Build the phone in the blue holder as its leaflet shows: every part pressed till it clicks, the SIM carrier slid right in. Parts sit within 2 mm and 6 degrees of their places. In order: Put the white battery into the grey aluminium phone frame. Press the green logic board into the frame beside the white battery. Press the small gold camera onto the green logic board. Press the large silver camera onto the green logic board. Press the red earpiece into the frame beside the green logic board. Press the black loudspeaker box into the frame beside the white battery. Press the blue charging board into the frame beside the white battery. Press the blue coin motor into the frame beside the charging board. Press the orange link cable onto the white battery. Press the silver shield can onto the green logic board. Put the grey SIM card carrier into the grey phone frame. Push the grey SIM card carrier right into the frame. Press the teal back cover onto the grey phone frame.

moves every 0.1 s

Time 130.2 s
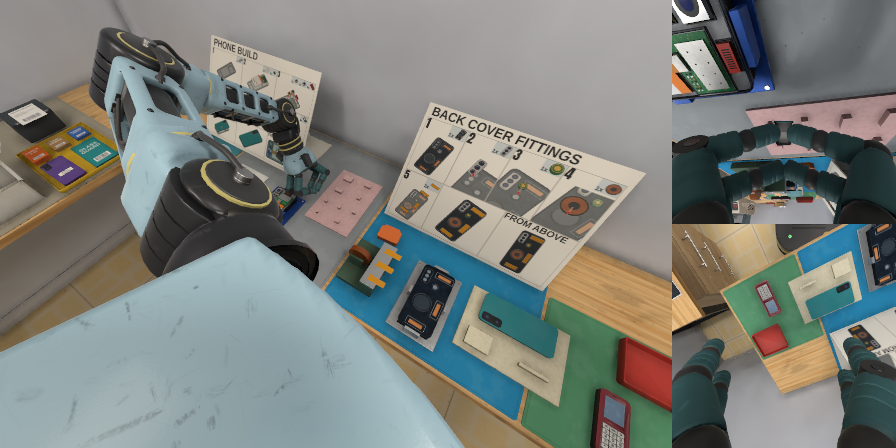C555 R627574263500600500446500584112t519434631i519566631m481566631r481434631e603534192 L484644375532589468571500570004t519510609i519489610m481494608r481507608e434548340 E558555

L494499497503543503500
L494499497503543502500
L494499497503543501500
L494499497503543501500
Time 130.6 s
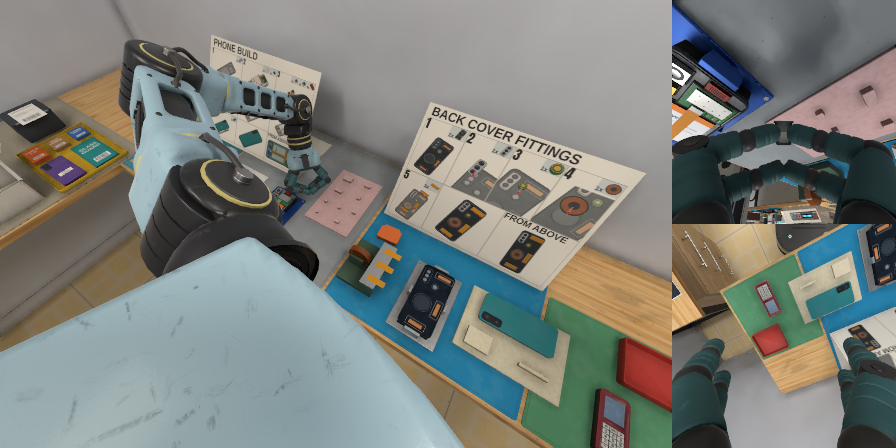C555 R627574263500600500446500584112t519434631i519566631m481566631r481434631e603534192 L482644375513591460595500530004t519510609i519489610m481494608r481507608e439552343 E558555

L494499496504543501500
L494499496504543500500
L494499495504543499500
L494499495503543499500
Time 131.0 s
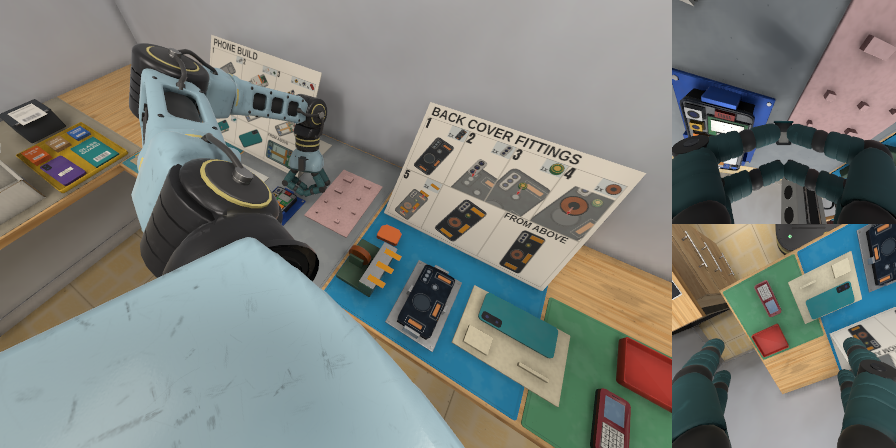C555 R627574263500600500446500584112t519434631i519566631m481566631r481434631e603534192 L479644374492593464597500477004t519510609i519489610m481494608r481507608e440553344 E558555

L494499495503543499500
L494499495503543499500
L493499495503543498500
L493499495502542497500
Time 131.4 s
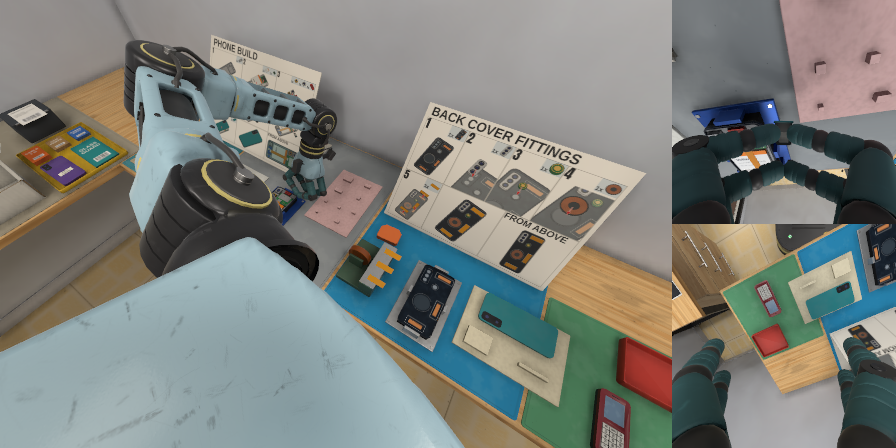C555 R627574263500600500446500584112t519434631i519566631m481566631r481434631e603534192 L477644373477594476572500430004t519510609i519489610m481494608r481507608e439552344 E558555

L492499495502542497500
L493499495502543497500
L492499495501543497500
L492500495500543497500e488493493
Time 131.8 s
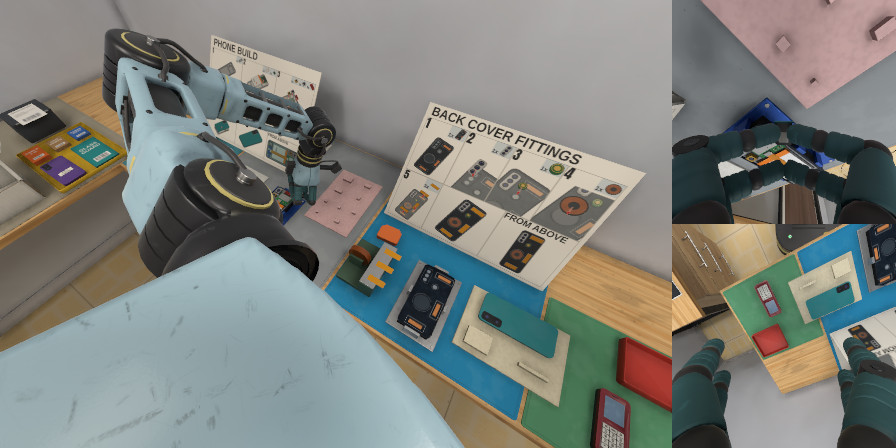C555 R627574263500600500446500584112t519434631i519566631m481566631r481434631e603534192 L474644372472596494520500402004t519510609i519489610m481494608r481507608e436548342 E558555

L492501495500542496500
L493501496500540496500
L495501496500528498500
L498500498500514499500
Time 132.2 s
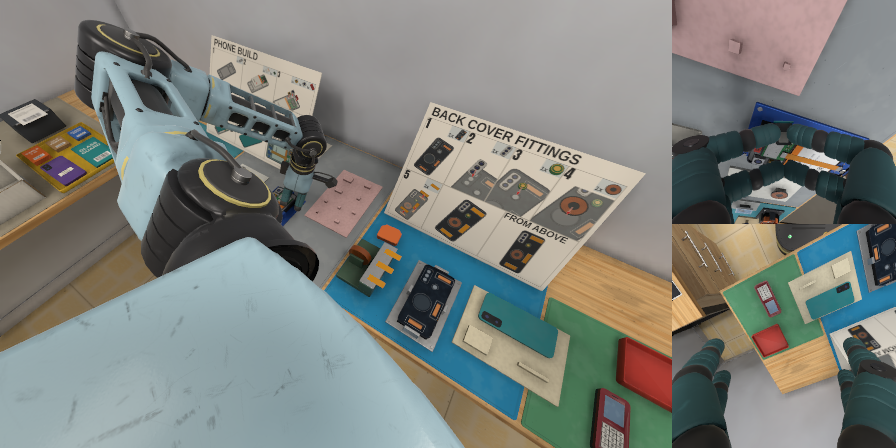C555 R627574263500600500446500584112t519434631i519566631m481566631r481434631e603534192 L472645371475597505479500402004t519510609i519489610m481494608r481507608e432545339 E558555

hold
hold
L499499499
L499499498500502500500
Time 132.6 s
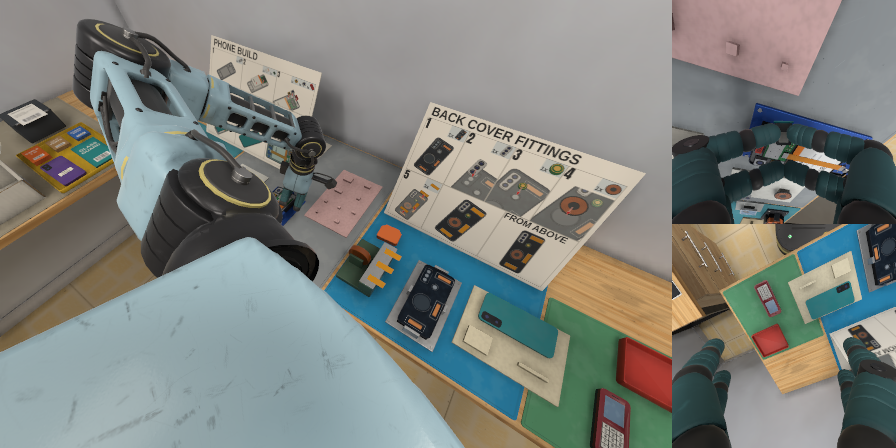C555 R627574263500600500446500584112t519434631i519566631m481566631r481434631e603534192 L472645371475597506476500403004t519510609i519489610m481494608r481507608e432545338 E558555

L497501497500512499500
L495504497499522498500
L494507497499526498500
L495509497499522498500
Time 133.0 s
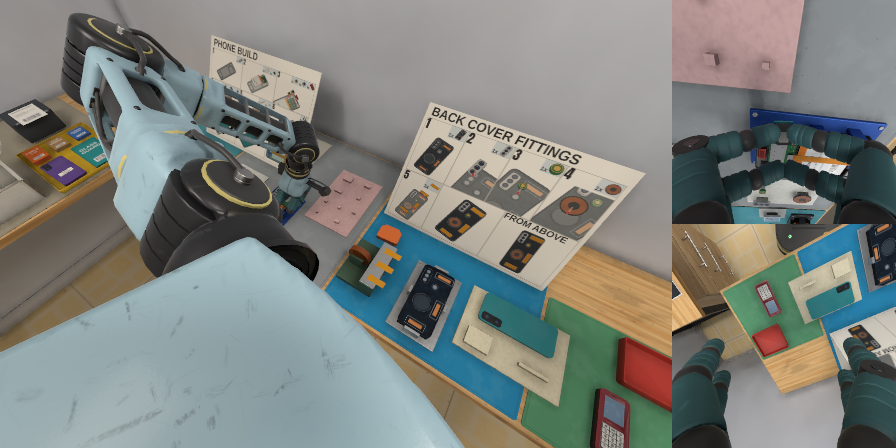C555 R627574263500600500446500584112t519434631i519566631m481566631r481434631e603534192 L470647371479597511453500412004t519510609i519489610m481494608r481507608e431543337 E558555

L497510497500514499500
L499510498500507499500
hold
L500503499500501500500
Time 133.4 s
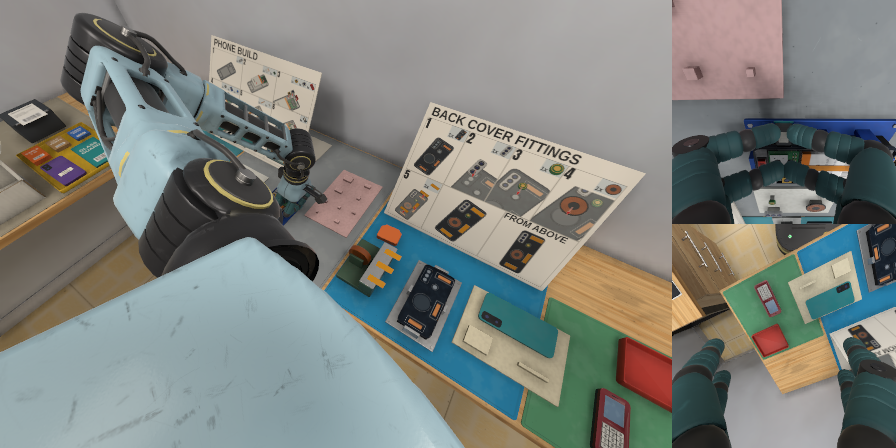C555 R627574263500600500446500584112t519434631i519566631m481566631r481434631e603534192 L470650370481597512445500417004t519510609i519489610m481494608r481507608e431544338 E558555

hold
hold
hold
L498501500499500499500
L496503501499500498500
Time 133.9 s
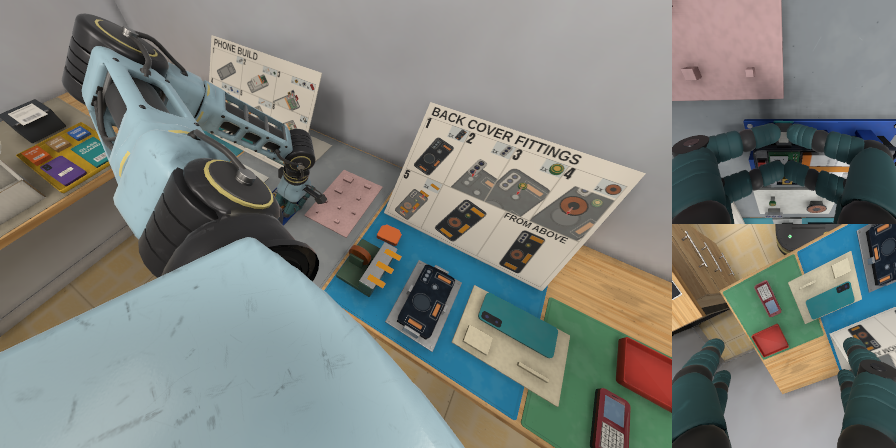C555 R627574263500600500446500584112t519434631i519566631m481566631r481434631e603534192 L470651371482598512444500417004t519510609i519489610m481494608r481507608e431544338 E558555

L495503501499500498500
L496501501
L498500500
L498500500
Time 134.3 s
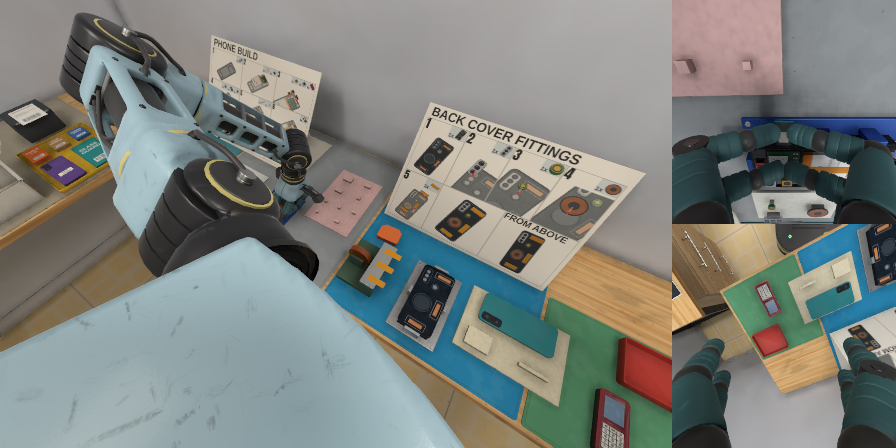C555 R627574263500600500446500584112t519434631i519566631m481566631r481434631e603534192 L469652371483598511445500417004t519510609i519489610m481494608r481507608e431544338 E558555

L498499500
L497499500
L497499501
L497499501
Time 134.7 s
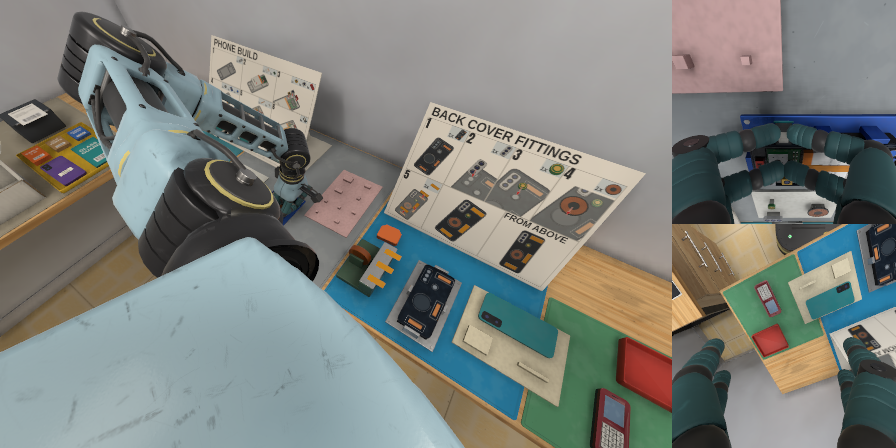C555 R627574263500600500446500584112t519434631i519566631m481566631r481434631e603534192 L468652372483598511444500417004t519510609i519489610m481494608r481507608e431543337 E558555

hold
hold
hold
L497499500
L495499502
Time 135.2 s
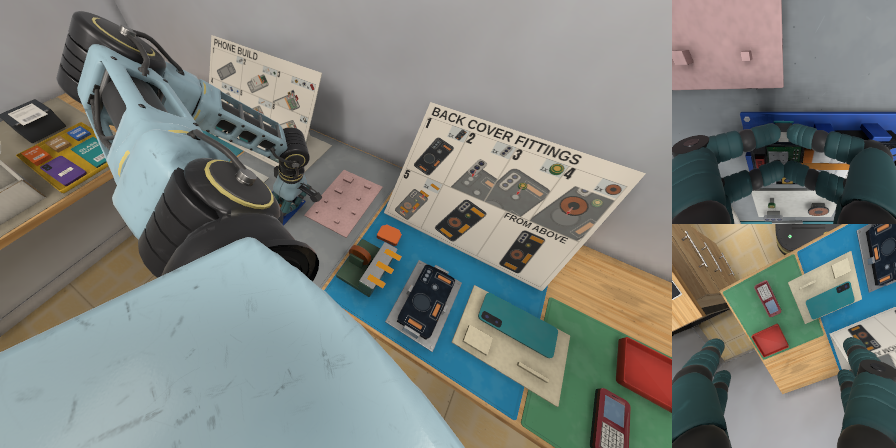C555 R627574263500600500446500584112t519434631i519566631m481566631r481434631e603534192 L467652372483598511444500417004t519510609i519489610m481494608r481507608e431543337 E558555

L493499503
L493499503t500498499i500504497m500501499r500499499
Lt500499500i500501499m500501500
Lt500501500i500499500m500499500r500501500
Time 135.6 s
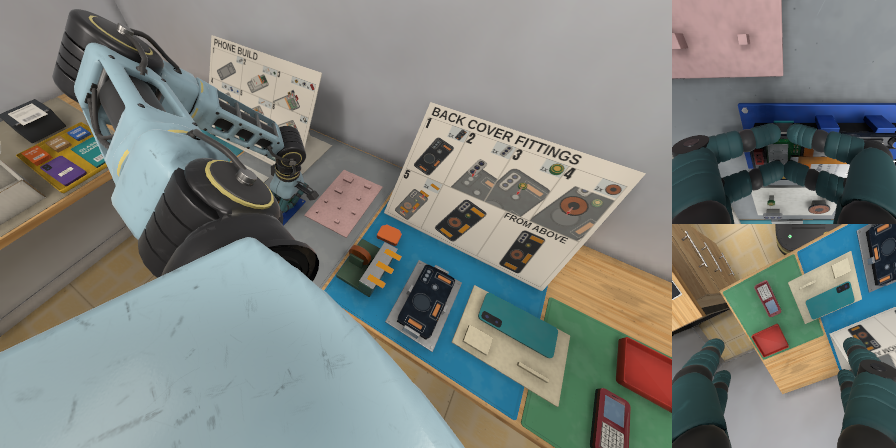C555 R627574263500600500446500584112t519434631i519566631m481566631r481434631e603534192 L465651374483598511444500417004t519510610i519489609m481493608r481507608e430543337 E558555

Lt500503500i500496500m500497500r500503500
Lt500506500i500494500m500494500r500506500
Lt500507500i500494500m500491500r500509500
hold
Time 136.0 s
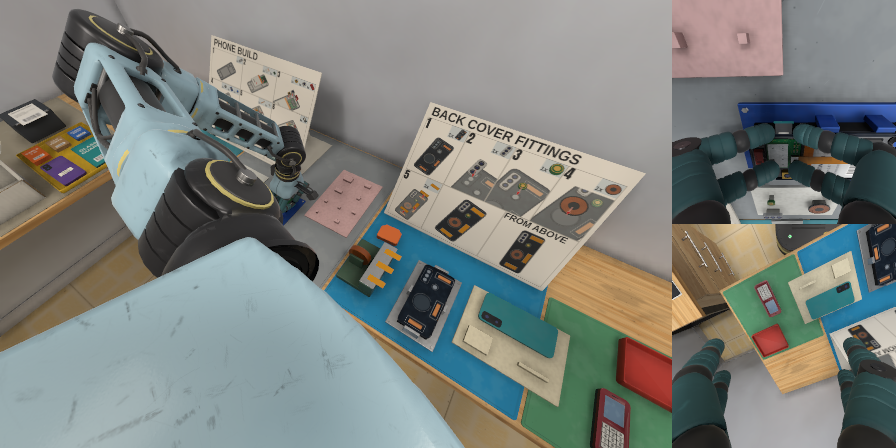C555 R627574263500600500446500584112t519434631i519566631m481566631r481434631e603534192 L465651374483598511444500417016t519516610i519484610m481487608r481513608e430543337 E558555

Lm500495501r500505501
hold
L502499497
L505499496501500501500m500499500
L510500495504500506500
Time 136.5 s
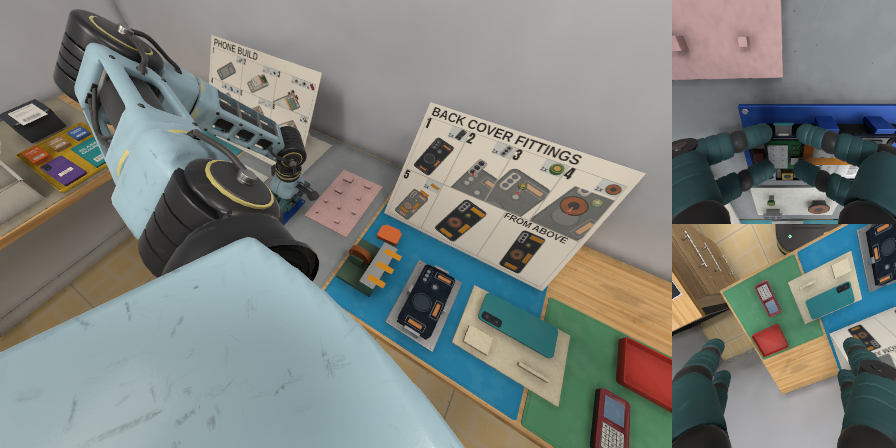C555 R627574263500600500446500584112t519434631i519566631m481566631r481434631e603534192 L466651373483598511444500417019t519518610i519483610m481484609r481517609e430543337 E558555

L514500497507500510500
L514500502507500509500
L509499506
L503499507
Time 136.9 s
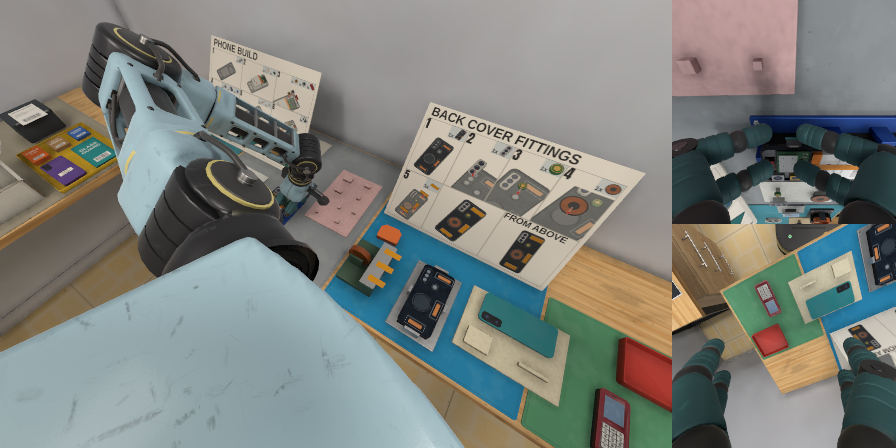C555 R627574263500600500446500584112t519434631i519566631m481566631r481434631e603534192 L470652374473595518444500417019t519518610i519483610m481483609r481517609e434547340 E558555

L498499506
L496499504
L495499503
L495499503
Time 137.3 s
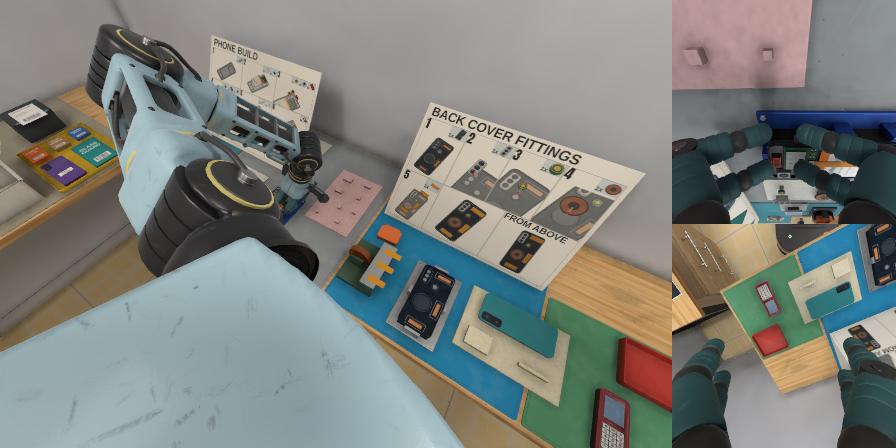C555 R627574263500600500446500584112t519434631i519566631m481566631r481434631e603534192 L469652376473595518445500417019t519518610i519483610m481483609r481517609e434547340 E558555

L495499503
L495499502
L495499501
hold
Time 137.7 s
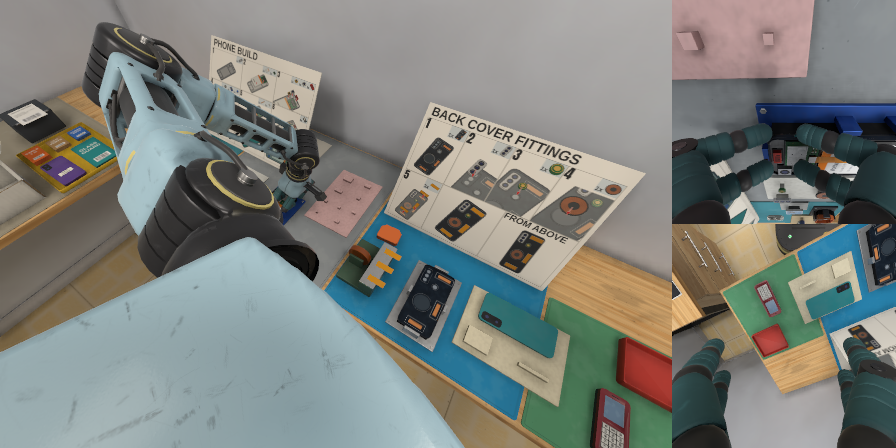C555 R627574263500600500446500584112t519434631i519566631m481566631r481434631e603534192 L468652377473595518444500417019t519518610i519483610m481483609r481517609e433547340 E558555

L497499500t500499500
hold
hold
L500499499
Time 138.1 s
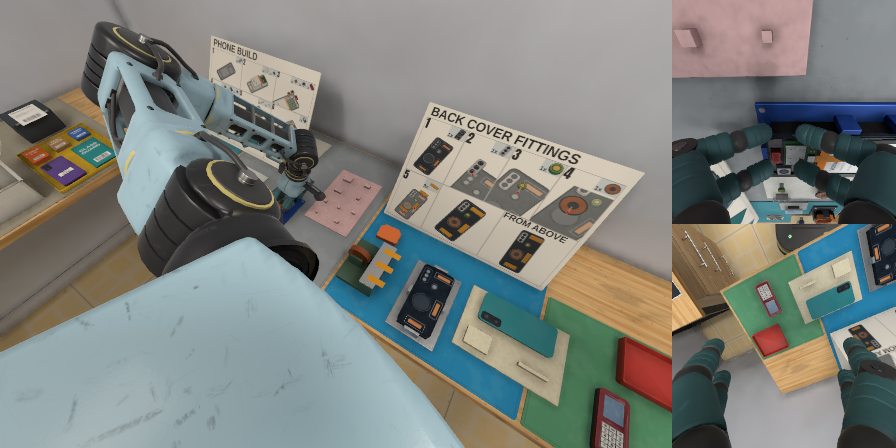C555 R627574263500600500446500584112t519434631i519566631m481566631r481434631e602534192 L467651377473595518445500417018t519517609i519483610m481483609r481517609e433546340 E558555

L501499498t500506499i500495499m500494500r500506500
L502497497t500513503i500490503m500489503r500511503
L501494495t500515503
L500489493t500508502
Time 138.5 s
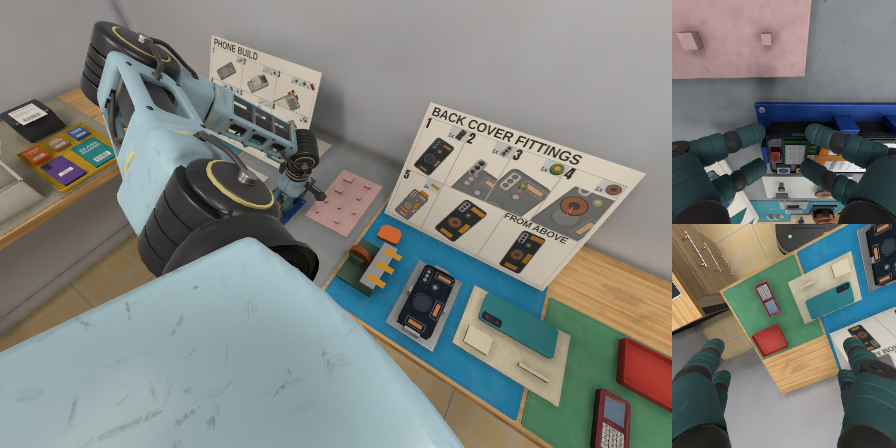C555 R627574263500600500446500584112t519434631i519566631m481566631r481434631e603534192 L468651377473595518444500417036t519527611i519476611m481475611r481524611e433546339 E558555

L499487491t500501501i500497501
L499490493
hold
hold
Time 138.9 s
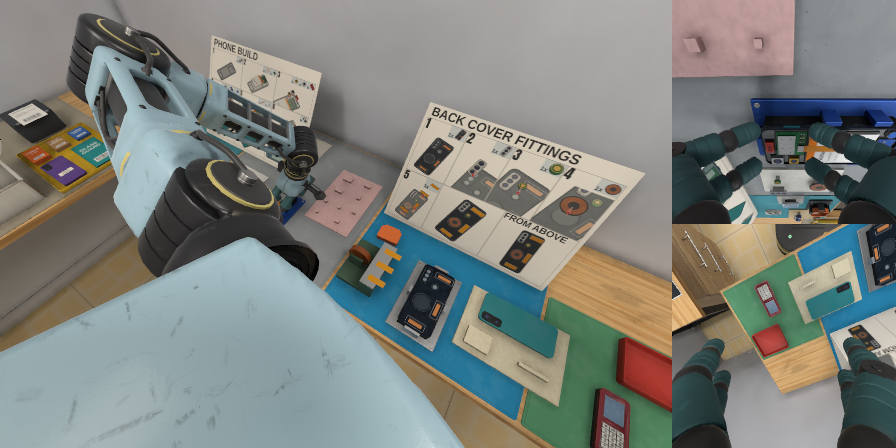C555 R627574263500600500446500584112t519434631i519566631m481566631r481434631e603534192 L467648375473595518444500417039t519528612i519473612m481472612r481527612e432544338 E558555

hold
L501491499
L503483496500498500500t500507506i500491507m500491507r500509507
L513476490500491500500t500510508i500489508m500490508r500511508
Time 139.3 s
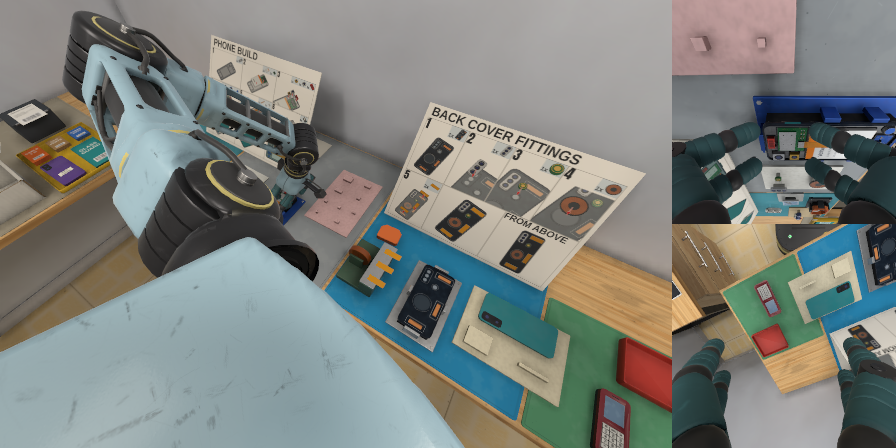C555 R627574263500600500446500584112t519434631i519566631m481566631r481434631e603534192 L468645375473595518445500416042t519530614i519472613m481471613r481529613e431543337 E558555

L524476483499483499500m500491507
L538479476499474498500
L546485471498468497500
L551491467499465496500
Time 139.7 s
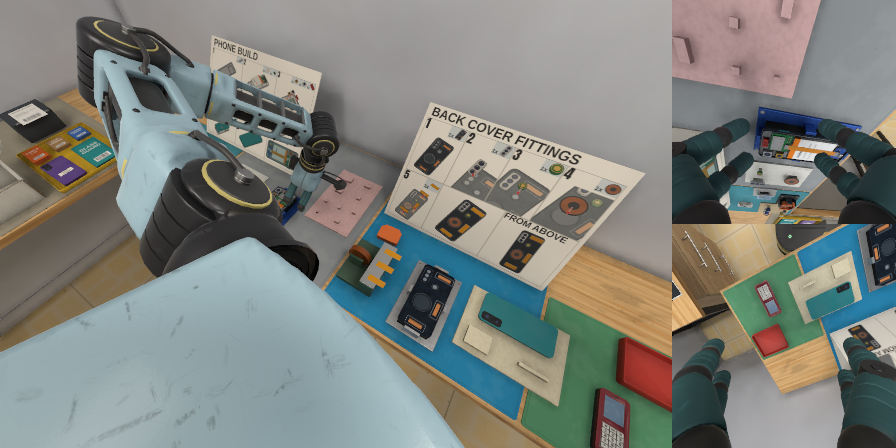C555 R627574263500600500446500584112t519434631i519566631m481566631r481434631e603534192 L479638367472595509470500405060t519538620i519462620m481462620r481538620e433545340 E558555

L553495466499464496500
L553497465500463496500
L553498465500463496500
L552499465501463496500
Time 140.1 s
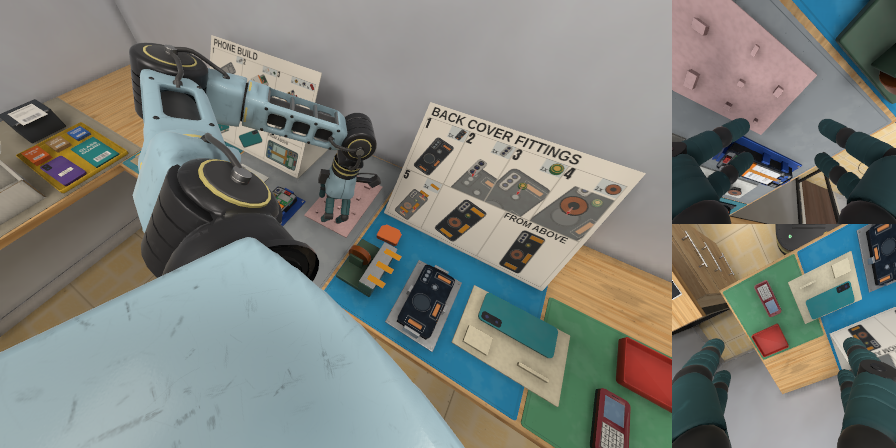C555 R627574263500600500446500584112t519434631i519566631m481566631r481434631e603534192 L498637355475597497515500401060t519538620i519462620m481462620r481538620e442554345 E558555

L552499465501463496500
L552499465501463496500e532518510
L552499465502463496500e533519508
L553499465502463496500e535517507
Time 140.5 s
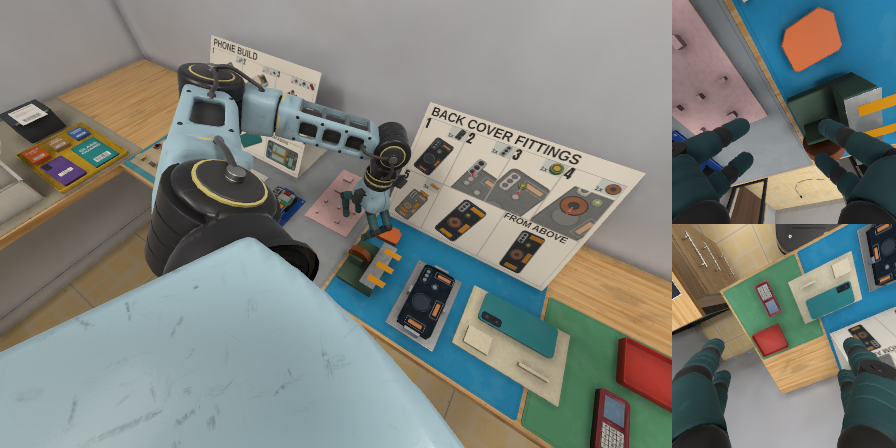C555 R627574263500600500446500584112t519434631i519566631m481566631r481434631e603534192 L518636343483598489557500418060t519538620i519462620m481462620r481538620e453561349 E558555

L552499465503463497500e536521504
L552499465503463497500e539520502
L552500464503463497500
L552500464503463497500
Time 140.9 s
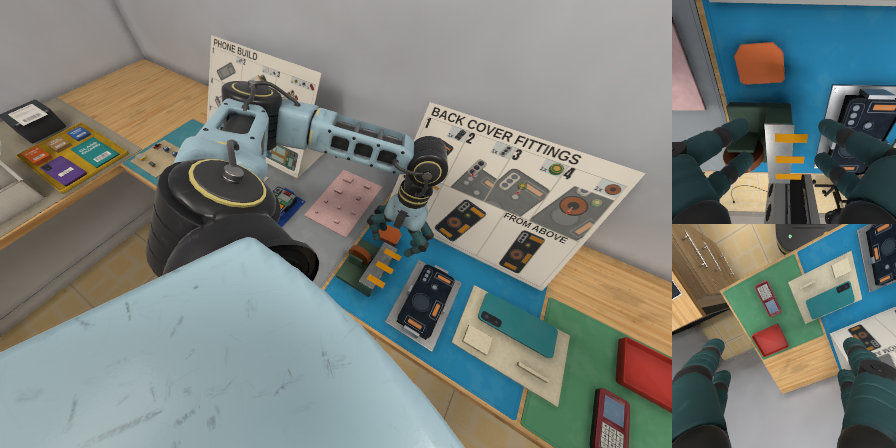C555 R627574263500600500446500584112t519434631i519566631m481566631r481434631e602534192 L534637333490599486584501446060t519538620i519462620m481462620r481538620e467569350 E558555

L552499464504463498500
L552499464504463498500
L553499465504463499500
L553499465504463499500
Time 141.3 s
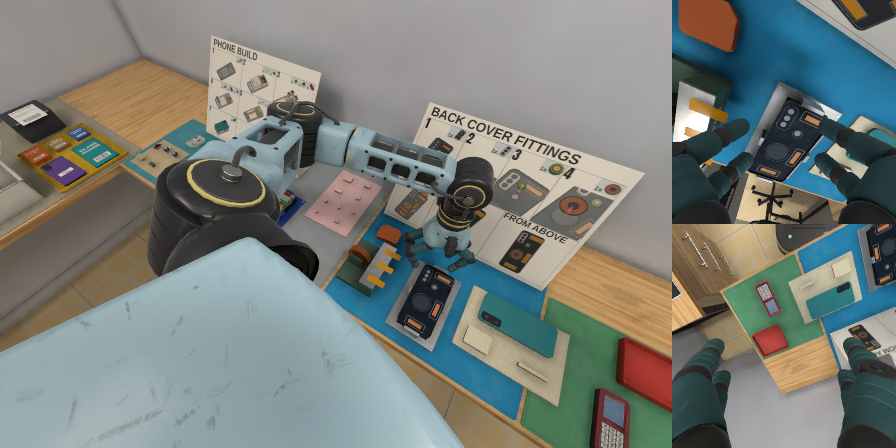C555 R627574263500600500446500584112t519434631i519566631m481566631r481434631e602534192 L556637319499599489600501494060t519538620i519462620m481462620r481538620e483576347 E558555

L553499465504463500500
L552500464505463500500
L552501464505462500500
L552503465505463501500
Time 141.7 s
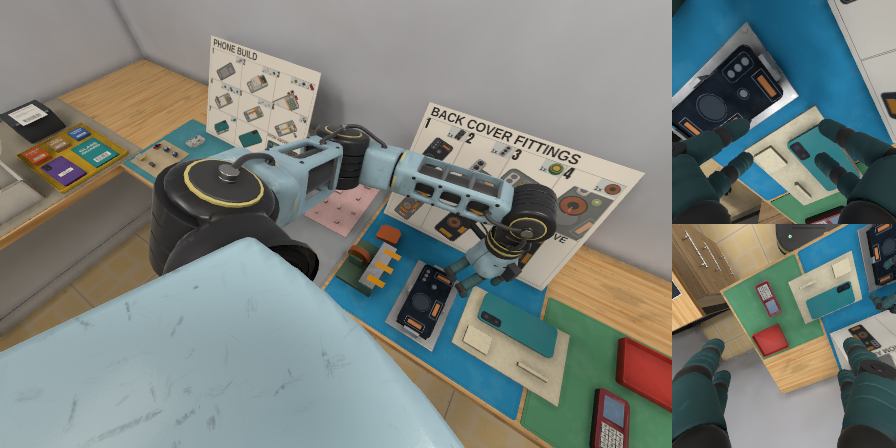C555 R627574263500600500446500584112t519434631i519566631m481566631r481434631e602534192 L575637307501600494592501539060t519538620i519462620m481462620r481538620e503580338 E558555

L552505465504463501500
L549508468503466501500
L543513472503469501500
L532518479502476500500
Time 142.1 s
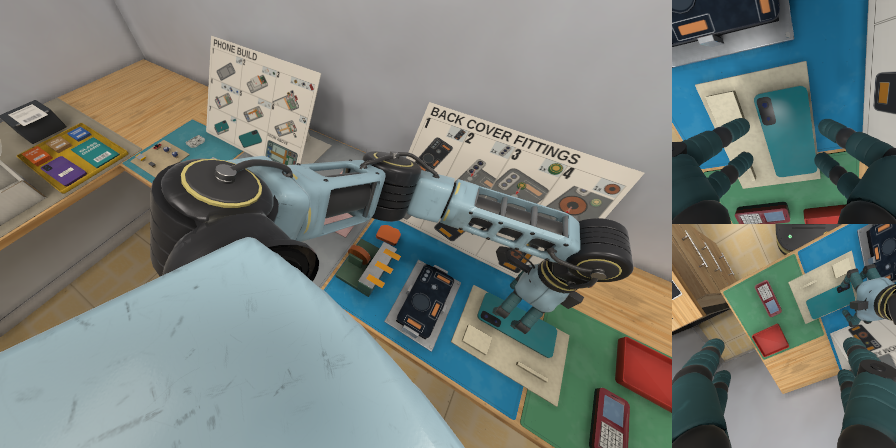C555 R627574263500600500446500584112t519434631i519566631m481566631r481434631e602534192 L593640295500600498567501574060t519538620i519462620m481462620r481538620e521581323 E558555

L522521485502483500500
L511519492
L504515498501496499500
L500509501
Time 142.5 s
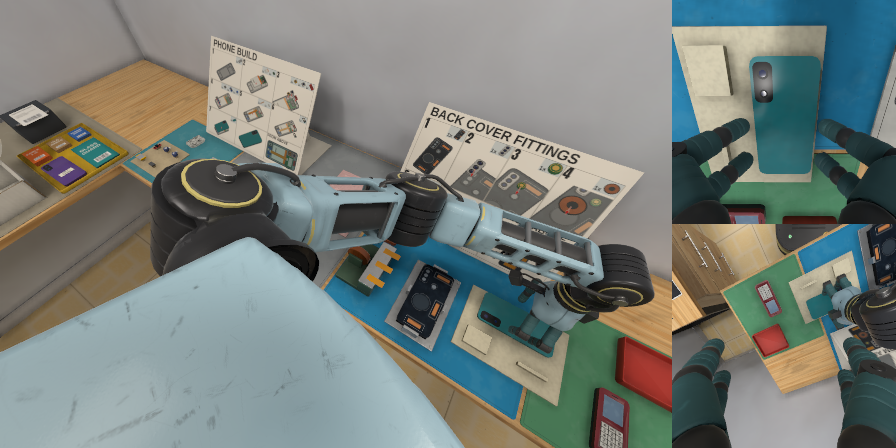C555 R627574263500600500446500584112t519434631i519566631m481566631r481434631e602534192 L599646291499600500556501583060t519538620i519462620m481462620r481538620e526582314 E558555

hold
hold
hold
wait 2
L498499501
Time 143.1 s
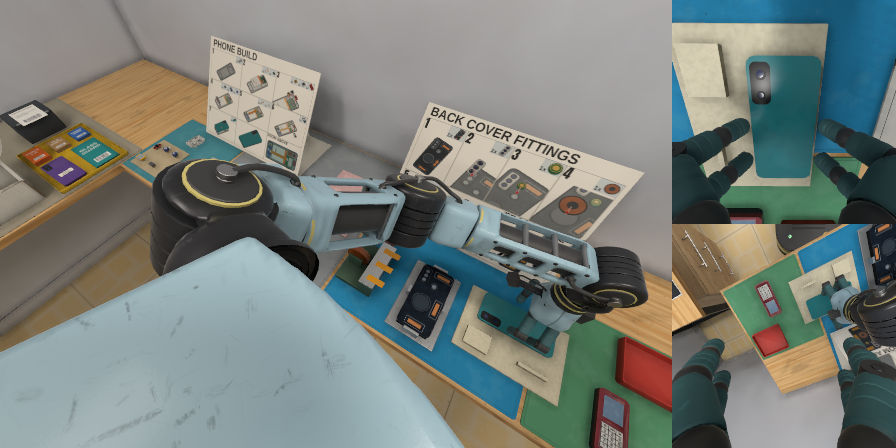C555 R627574263500600500446500584112t519434631i519566631m481566631r481434631e602534192 L599647292500600500555500583060t519538620i519462620m481462620r481538620e526582314 E558555

L497499501
hold
hold
hold
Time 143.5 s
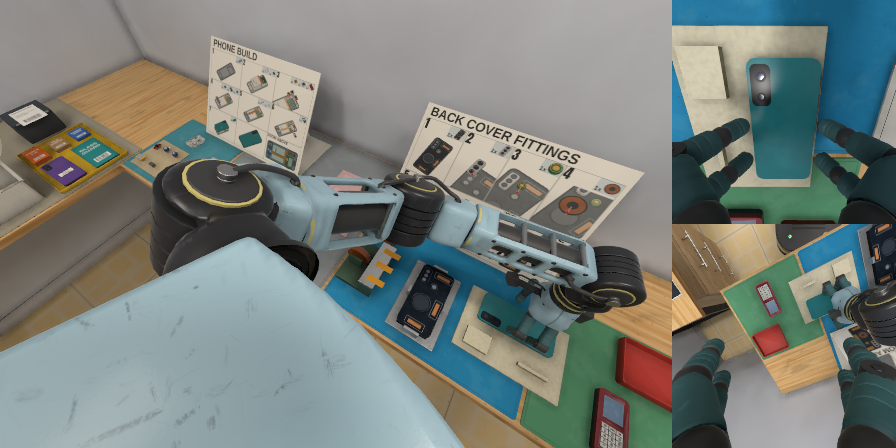C555 R627574263500600500446500584112t519434631i519566631m481566631r481434631e602534192 L599647292500600500555500583060t519538620i519462620m481462620r481538620e526582314 E558555

L498507500
L498513500
L498515500
L498511500
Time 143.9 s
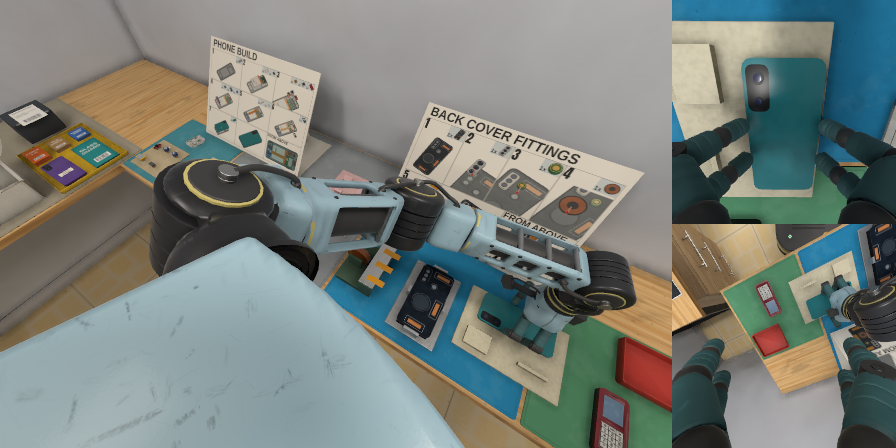C555 R627574263500600500446500584112t519434631i519566631m481566631r481434631e602534192 L599652292500600500555500583060t519538620i519462620m481462620r481538620e526584313 E558555

L498507500
L498505500
L498503500
L499504500t500494496i500506496m500505496r500494496
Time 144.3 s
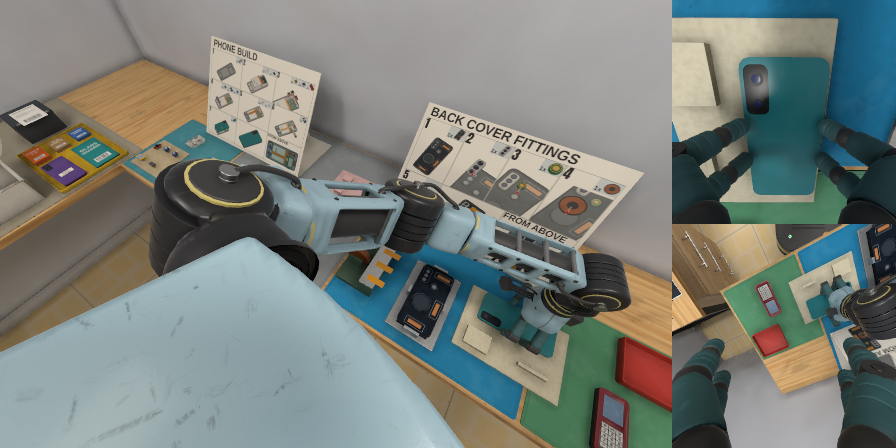C555 R627574263500600500446500584112t519434631i519566631m481566631r481434631e602534192 L599653292500600500555500583060t519538620i519462620m481462620r481538620e526584313 E558555

Lt500497499i500504499m500504499r500495499
Lt500494499i500509499m500509499r500491499
Lt500495499i500509498m500509498r500491498
L498503500
hold
L498502500
L498498500m500508498
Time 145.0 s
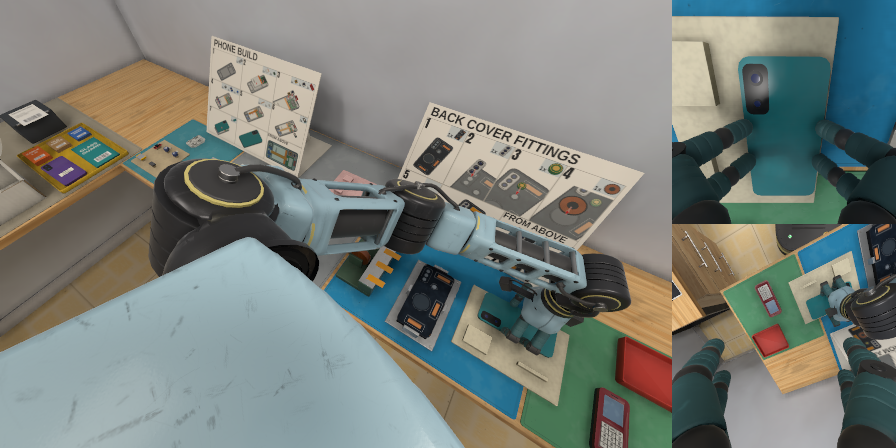C555 R627574263500600500446500584112t519434631i519566631m481566631r481434631e602534192 L599653292500600500555500583054t519535618i519465618m481465618r481535618e526584313 E558555

L498492500
L497483501
L495473502500501500500
L486464507500504500500
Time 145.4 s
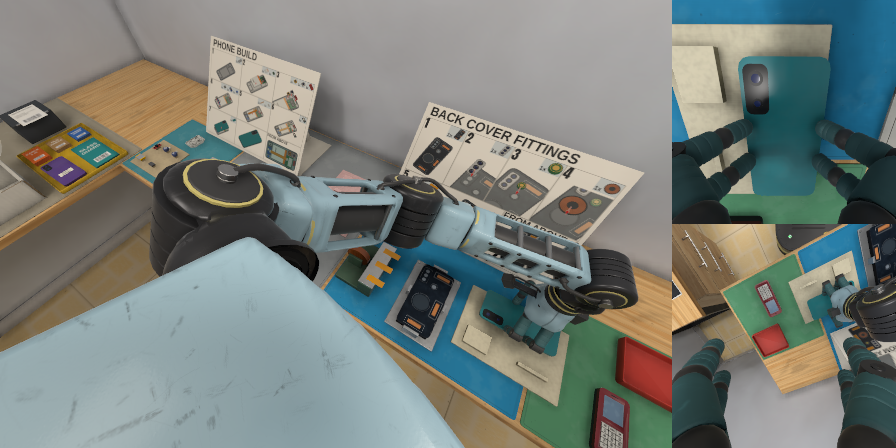C555 R627574263500600500446500584112t519434631i519566631m481566631r481434631e602534192 L598650292500600500555500583054t519535618i519465618m481465618r481535618e525583315 E558555

L475458513500508500500
L459462521500513501500
L446470528500517501500
L437481533499520501500
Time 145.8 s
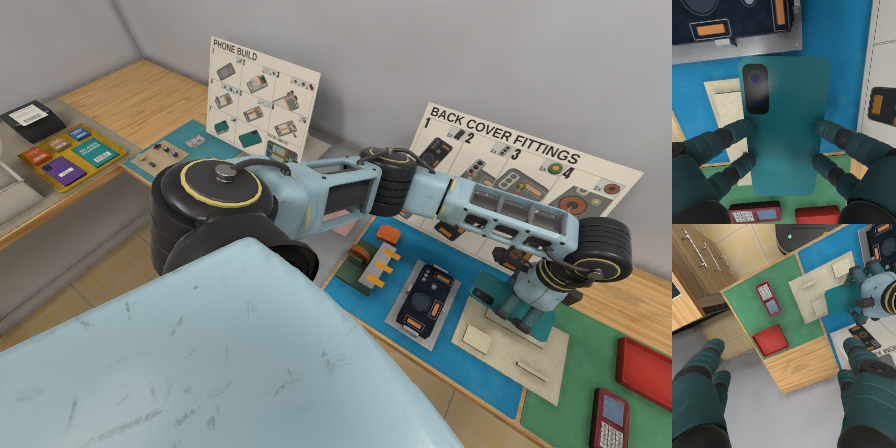C555 R627574263500600500446500584112t519434631i519566631m481566631r481434631e602534192 L586635298501600501566499575054t519535618i519465618m481465618r481535618e515581329 E558555

L433489535499522501500
L432495535500522501500
L432498535500522502500
L432500534500522502500
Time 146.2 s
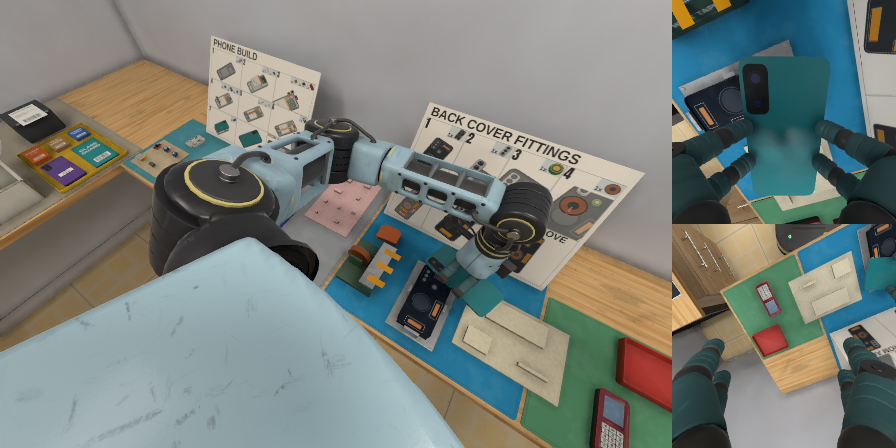C555 R627574263500600500446500584112t519434631i519566631m481566631r481434631e602534192 L563632310501600500583499555054t519535618i519465618m481465618r481535618e493578344 E558555

L432500535500523502500
L432500535500523501500
L432500535500522501500
L432500534500522501500
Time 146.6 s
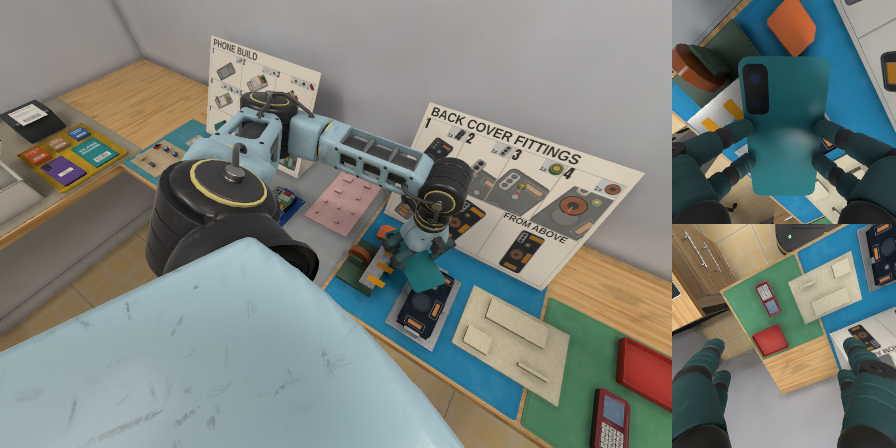C555 R627574263500600500446500584112t519434631i519566631m481566631r481434631e602534192 L540633323501600500595499530054t519535618i519465618m481465618r481535618e468570350 E558555

L432500534500522502500
L433499534500522501500
L432499534500522501500
L433499534500522501500
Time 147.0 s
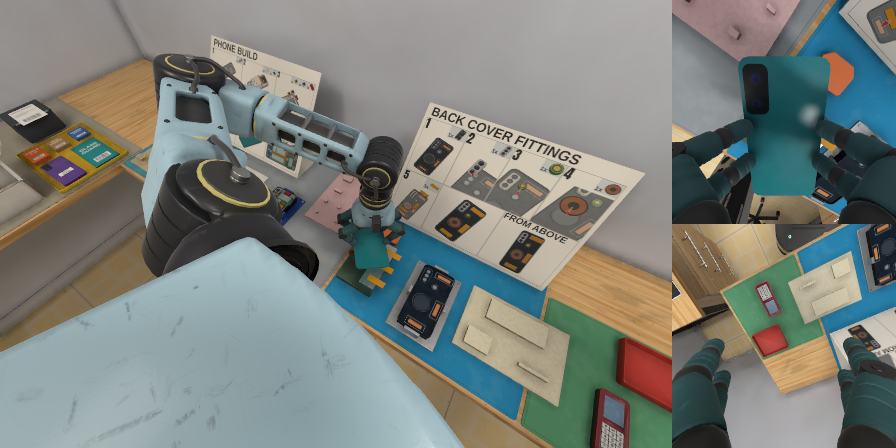C555 R627574263500600500446500584112t519434631i519566631m481566631r481434631e603534192 L516633335501600500600499503054t519535618i519465618m481465618r481535618e443554346 E558555

L433499534500522501500
L434500534500522501500e461459467
L434500534500522501500e467464466
L434502534501522500500e474470467
